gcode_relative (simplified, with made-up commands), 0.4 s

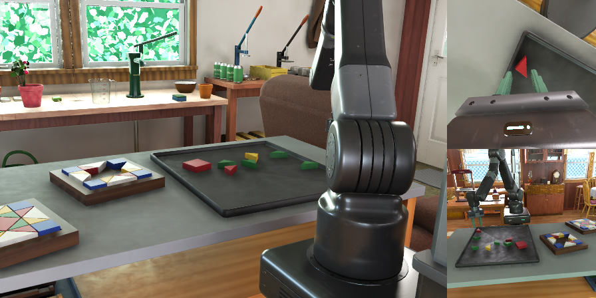R 445 -317 922, 0 1 -100, -49 87 1, 41. Base. Camera -445 548 1278, 84 -47 -26, -48 -87 2

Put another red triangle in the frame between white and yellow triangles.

G91 G1 X-1.1 Y-4.0 Z-5.5 A0.0 B-0.1 C-0.4 S40.7
